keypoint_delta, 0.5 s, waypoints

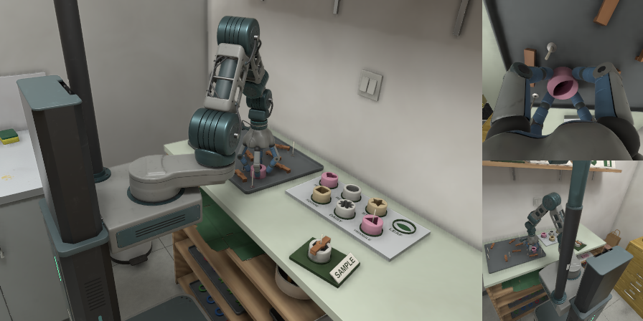R 84 675 1222, 4 100 -3, 99 -5 -14, 52, tips 0 -36 157, 36 0 157, 0 35 158, -35 0 157. Base. Camera 713, 1 47 88, 100 -3 0

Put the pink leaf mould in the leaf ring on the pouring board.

R502443500517498497483500502t500513496i480500492m500479492r521500492 B500500500
